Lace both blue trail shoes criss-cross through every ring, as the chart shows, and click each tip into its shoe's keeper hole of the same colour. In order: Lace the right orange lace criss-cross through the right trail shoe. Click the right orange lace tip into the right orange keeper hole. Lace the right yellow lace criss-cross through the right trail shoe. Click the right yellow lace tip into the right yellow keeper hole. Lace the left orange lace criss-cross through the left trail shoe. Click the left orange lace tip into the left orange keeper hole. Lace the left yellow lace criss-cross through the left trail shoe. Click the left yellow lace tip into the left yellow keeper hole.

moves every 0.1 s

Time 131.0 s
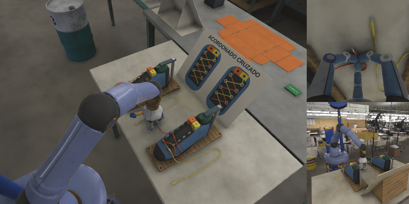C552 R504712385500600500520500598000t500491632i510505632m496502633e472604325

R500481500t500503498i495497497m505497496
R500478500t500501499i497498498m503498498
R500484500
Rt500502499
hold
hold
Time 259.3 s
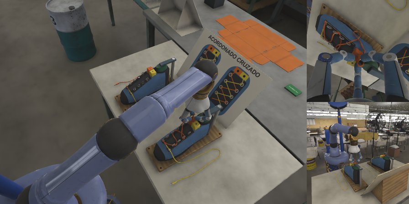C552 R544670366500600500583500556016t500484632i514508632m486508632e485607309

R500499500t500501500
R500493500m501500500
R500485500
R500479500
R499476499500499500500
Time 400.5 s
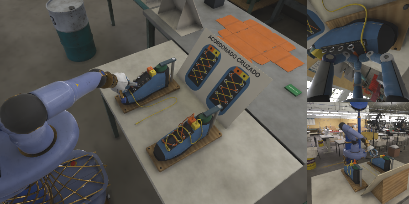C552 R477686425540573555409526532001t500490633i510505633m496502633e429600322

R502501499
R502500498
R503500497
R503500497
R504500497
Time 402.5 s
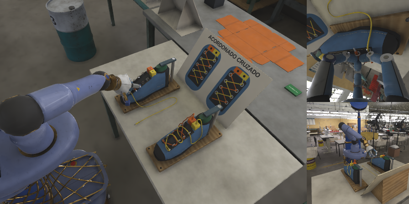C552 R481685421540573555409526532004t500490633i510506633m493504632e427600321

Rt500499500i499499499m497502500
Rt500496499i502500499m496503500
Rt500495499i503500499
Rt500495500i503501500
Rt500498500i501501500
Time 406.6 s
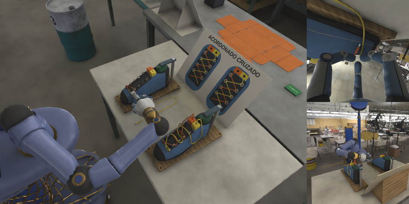C552 R485690407457534584410484461012t500485632i513507632m488507632e446676306

R499518506496497504500
R497512510497498502500
R496506511
R497502508
hold
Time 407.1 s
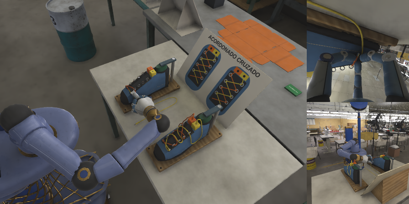C552 R484695411454536581411480459012t500485632i513507632m488507632e448677310

hold
hold
hold
hold
R499500501
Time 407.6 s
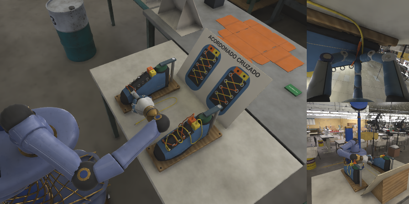C552 R484695411454536581411480459012t500485632i513507632m488507632e448677310

R498500503
R498500504
R498500503
R500500500t500500501
Ri500501501m499500501
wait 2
Rt500500501
hold
Rt500504500i496498500m504498500
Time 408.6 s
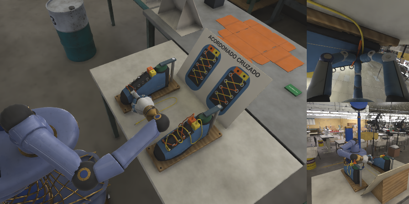C552 R484695412455536582411480459012t500486633i513507633m488507633e448677310

Rt500505500i496497500m504497500
Rt500505500i496497500m505497500
Rt500505500i496497500m504497500
Rt500505500i496498500m504498500
Rt500505500i496498500m505497500
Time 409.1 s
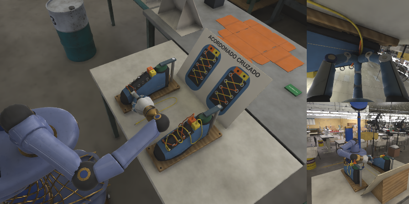C552 R484695412455536581411480459000t500493633i507504633m493504633e448677310

Rt500506499i495498500
Rt500501499i495497500m501499499
Rt500503498i498499499m503498498
Rt500506496i495497496m506496495
R499500502t500508495i493496494m509495493
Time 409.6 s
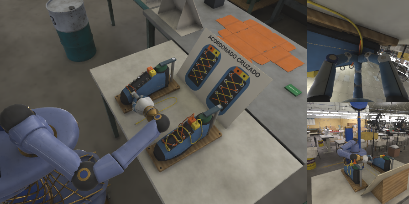C552 R484695412455536582411480459000t500494634i506503633m494505634e448677310

Rt500509494i491495493m510494492
Rm510493492
hold
hold
R501498498
R502496495
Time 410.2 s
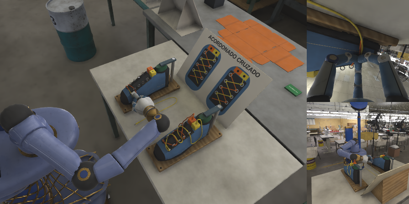C552 R484695411454536581411480459000t500494634i506504633m494505634e448677310

R504495493
R504495493t500506495i494496495m508494494
R503496495t500505497i496497497m506495496
R501498498
Rt500505496
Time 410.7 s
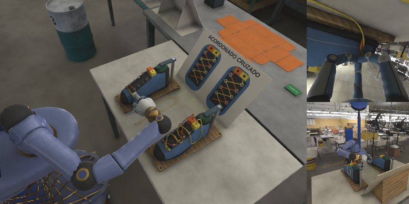C552 R485693409455536581411480459000t500494635i506504634m494504635e448675309

hold
hold
hold
hold
hold
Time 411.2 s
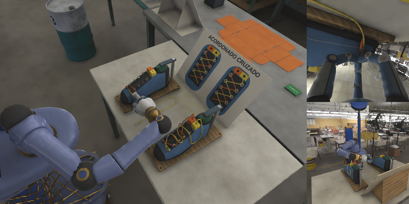C552 R485693409454536581411480459000t500494635i506504634m494504635e448675309

hold
R502497495
R504493491
R505487489
R505480490
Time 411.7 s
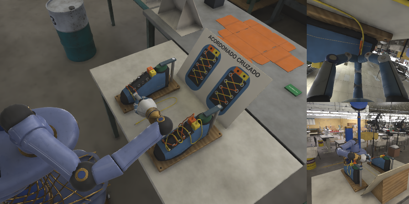C552 R487690406455536582411480459000t500494635i506504634m494504635e448674309

R505471491499501500500
R505463491497503500500
R503458492492507502500
R501458494486513503500
R499459497481519504500e486446486
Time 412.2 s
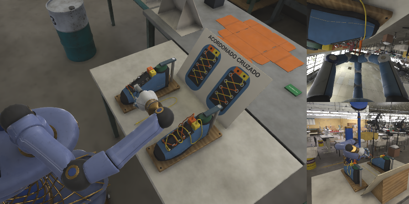C552 R489671401462545581408475471000t500494635i506504634m494504635e446658305

R498461498479524504500
R498462499481528504500t500506496i495497496
R497462498483530504500
R497462498486532503500
R497462499488533501500m507495495
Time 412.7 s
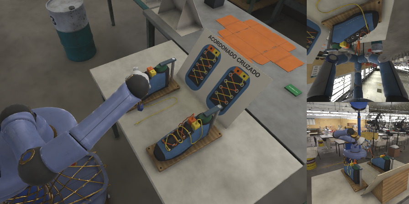C552 R489652400497569572410467528000t500494635i506504633m494504635e432624301

R497462499491534500500m506496495
R497463500495535499500
R497464500498535498500m507495495
R497465500501533497500t500507495i494496495m507495494
R497473500502526496500i493496495m508494494
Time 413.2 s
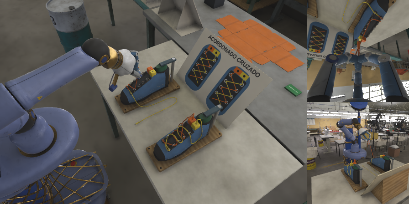C552 R488633400539574555443472578000t500494635i506504633m494504634e404593311

R498481500503519497500t500508494i492495494m509494493
R500490500502510498500t500507495i493496495m508494494
Rt500505496i495497497m506496496
hold
hold
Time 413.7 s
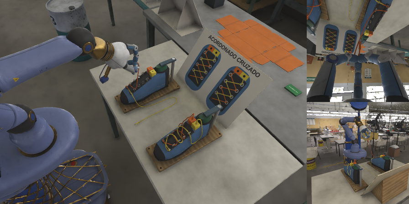C552 R488629400550572549457472586000t500494635i506504634m494504635e395587316

hold
hold
hold
hold
hold
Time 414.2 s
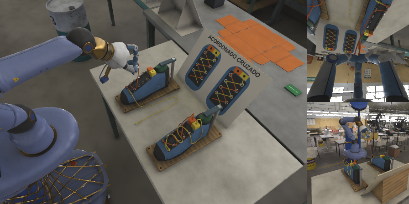C552 R488629400550572549457472586000t500494635i506504634m494504635e395587316

hold
hold
hold
hold
hold
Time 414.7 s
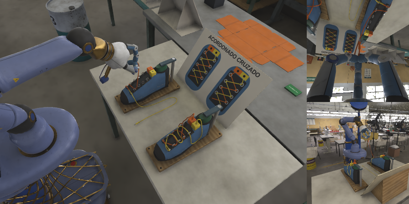C552 R488629400550572549457472586000t500494635i506504634m494504635e395587316

R500501499499500501500
R501510496496499502500
R502522493493497504500
R504537489489495506500
R505547485485494508500t500506496m506496495
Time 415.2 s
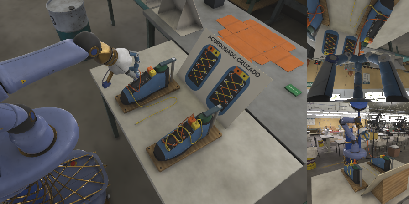C552 R489637397544578544455477586000t500494635i506504634m494504635e399588317

R505554484483493510500
R505556483483492511500t500506495i494496495m507495494
R505557482483491511500t500507495i493496495m508495494
R505556482483491511500i493495494m508494493
R506556483484492511500t500508494i492495494m509494493
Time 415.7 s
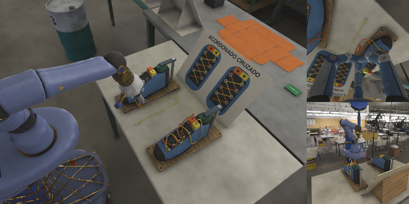C552 R491667387523595523444493583000t500494635i506504633m494504634e415591322

R506556483484491512500i491495493m510493492
R506555484485491512500
R508553487487492511500
R513545495491495507500e538530510
R518536503494497504500
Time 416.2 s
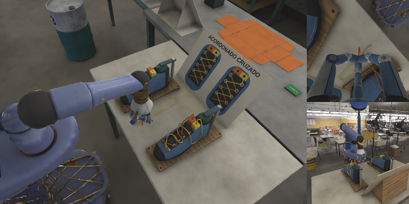C552 R495695380501600502434499575000t500494635i506504633m494504634e437605327

R522529510
R525525514
R526521515
R525519515
R522515513
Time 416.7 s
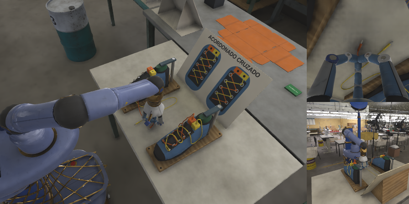C552 R507709386499600499433500574000t500494634i506504633m494504634e450618336

R517511510
R510505506i493495494m509494493
Rt500507495i493496495m508494494
Rt500505496i496497497m506496496
hold
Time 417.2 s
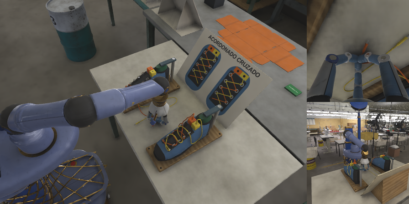C552 R512712389500600500433500574000t500494635i506504633m494504634e453622339

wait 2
Rt500502497i498499498m503498497
Rt500496498i503502499m497501498
Rt500492498i506503499m493503498
Rt500492499i506503500
hold
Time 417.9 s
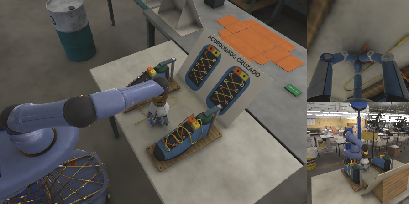C552 R512712389500600500433500574012t500486633i512507633m488507632e453622339

hold
Ri501501500m499501500
R500499500
R500493500
R500487501500502500500
R500483502500508500500
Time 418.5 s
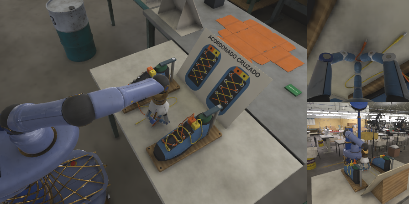C552 R512708389500600500435500576015t500484633i513508633m487508632e453620339

R499482503500514500500
R499484503500517500500e496493502
R499487503500516500500
R500493501500510500500
R500497501
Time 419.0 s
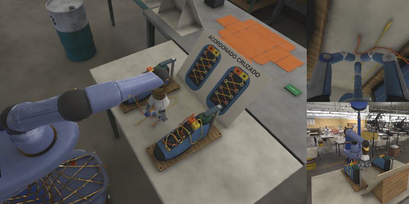C552 R511702390500600500454500589015t500484633i513508633m487508632e451617341

hold
hold
R497505498500493500500
R494511495500486500500
R492517492500480500500
R492519492500477500500
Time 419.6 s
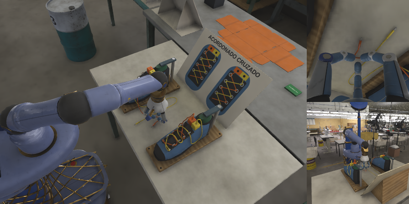C552 R509706389500600500440500580015t500484633i513508633m487508632e451618338

R492518493500481501500
R494514494500489501500
R497508497500495500500
hold
hold
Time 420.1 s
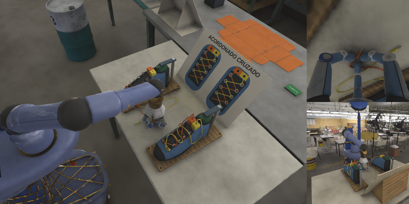C552 R507712386500600500425500566015t500484633i513508633m487508632e451620335

hold
R500501500
R500502500
R500503500
R500503500
R500504500
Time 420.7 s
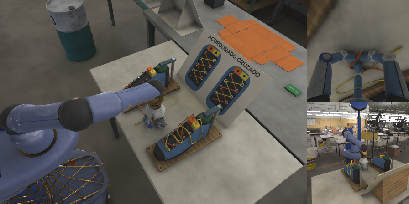C552 R507713386500600500425500567015t500484632i513508632m487508632e451620335

R500500500
hold
hold
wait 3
R499500499
Rt500503500i498499500m502499500
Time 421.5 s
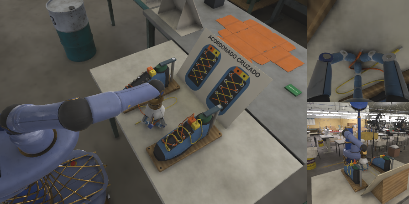C552 R507713386500600500425500567014t500485632i513508632m487508632e451620335

R499500499t500505500i496497500m504498500
Rt500505500
Rt500504500i496497500m504498500
Rt500504500i496498500m504497500
Rt500499500i501500500m504497500
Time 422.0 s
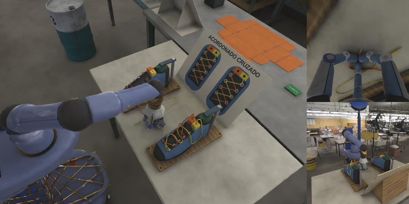C552 R507713386500600500425500567005t500490633i509506633m491506633e451620335

R500501500m505497500
Ri501500499m505497499
Rm505497500
Rm504497500
Rm504497500
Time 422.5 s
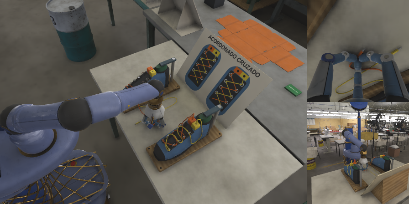C552 R507713386500600500425500567002t500488633i511506633m497502633e451620335

Rt500503499i497499499m502499498
Rt500505497i494497496m504497495
Rt500507496i492496495m507496494
hold
hold
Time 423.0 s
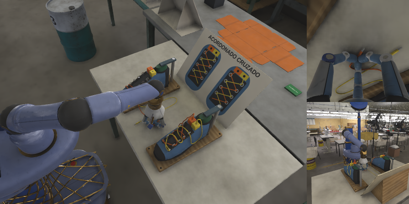C552 R507713386500600500425500567000t500490632i508505632m497502632e451620335

Rt500503498i496498498m504497497
hold
hold
R500494500t500504498i495497497m505497496
R500488500t500505497i495497496m506496495
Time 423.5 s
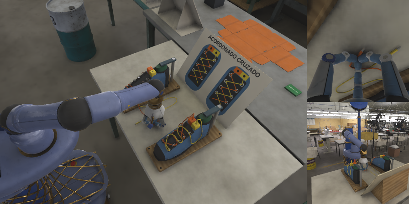C552 R507712386500600500425500567000t500489633i509505632m497502633e451620335

R500480500t500504498i496498497m505497496
R500478500t500502499i498499499m503498498
R500485500
hold
hold
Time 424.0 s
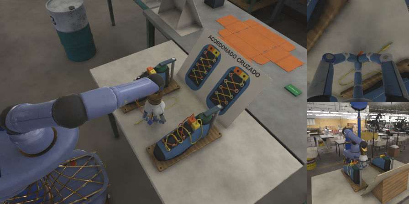C552 R507705386500600500425500567001t500489633i509505632m497503633e449616335

hold
hold
R498491502501508498500
R496480505501518496500
R494470507502528494500
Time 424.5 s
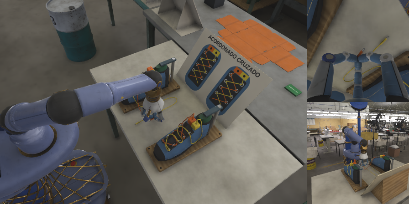C552 R506700387504600501438502578001t500489633i509505632m497503633e446612336

R493464509503534492500e476468507
R491461510504537491500e471465509
R488462513506538490500t500503498i497498498e467464513
R486466518508538490500i496498498m504497497e464465517
R483470521509538489500e462467521
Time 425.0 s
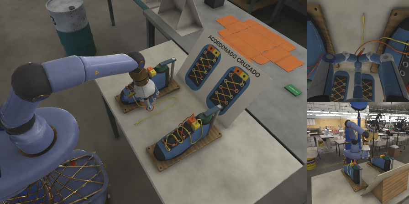C552 R500681395523597502500498600001t500489633i509505632m497503633e431594342

R480473524511537488500t500504498i496498497m504497496
R478476526512536488500
R478478528514535488500
R478478529516534487500
R478478529518533487500
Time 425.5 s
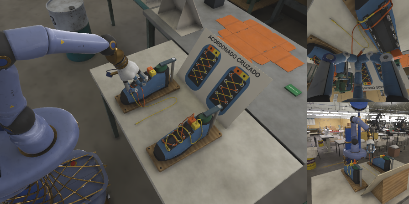C552 R490668409546589503556468577000t500490633i509505632m497503633e408580356

R477478528520532487500
R479481527520530488500
R482487524520527490500
R489503517515520493500
R496518510510512495500
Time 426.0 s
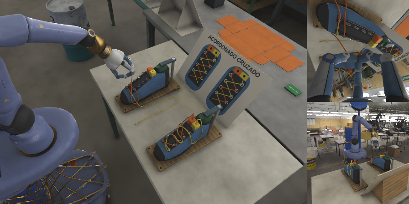C552 R481664420563578504573439532000t500490633i509505632m497503633e394577363

R502529503505506497500
R505534499t500503498i496498498m503497497
R506532497501500500500m504497497e528508501
R505528497
R503516498m503497497
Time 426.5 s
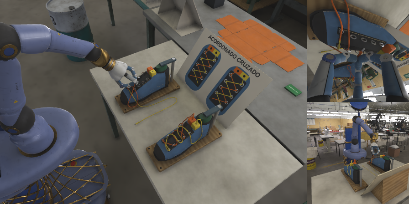C552 R484679420564577505573437527000t500490633i509505632m497503633e407580364

R501506500i497498499m503497498
hold
Rt500502498i497498498
Rt500503498
R501501501499501498500
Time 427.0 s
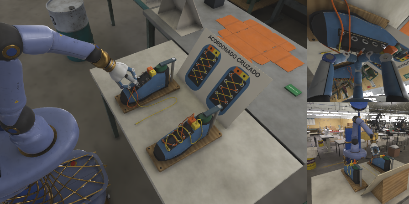C552 R484680420564576505573437527000t500489633i509505633m497502633e408581364

R502503502498501497500
R502505503497501497500
R502505502498501497500
R502504502
R502503502499500499500
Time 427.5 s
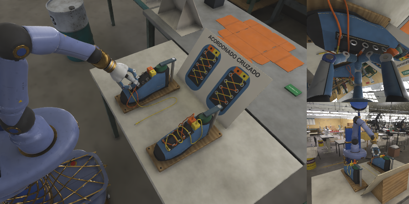C552 R485682421568573501570435528000t500489633i509505633m497502633e412582367

R501502502
R500502502
R499501503
R499500504
R499500504
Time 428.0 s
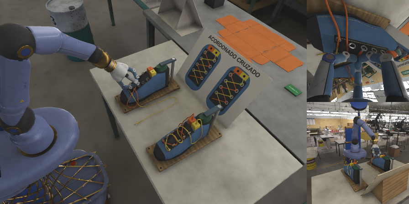C552 R485683423568573501570435529000t500489633i509505633m497502633e414583368

R499501504
R499501504
R499500505
R498499505
R498499504
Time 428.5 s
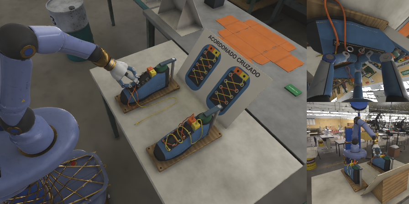C552 R484683425568573501570435529000t500489633i509505632m497502633e415584369

R499499503
R499499503
R498499504
R498499503
hold
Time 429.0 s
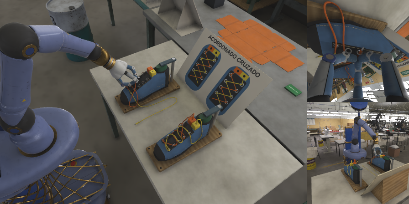C552 R484683427568573501570435529001t500489633i509505633m497502633e415584369

hold
Rt500502499i498499499m501499498
Rt500500499i500500499m496502499
Rt500498500i502501500m492504500
Rt500497499i502502500m492504500
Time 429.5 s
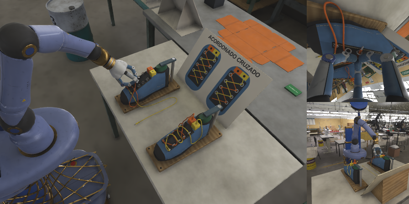C552 R484682427568573501570435529006t500488633i510506632m492505632e415584369

hold
R500500500i501501500
hold
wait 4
R498495499
R496490498i501500500
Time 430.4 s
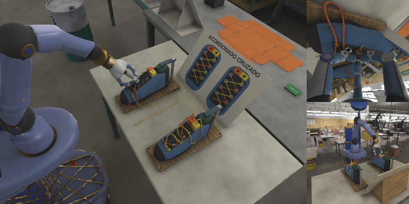C552 R483681426568573501570435529011t500486632i511507633m488507633e414584369

R493486499499504500500
R492486501498510500500
R492490508495519498500
R491495514492528495500
R491500519489533491500
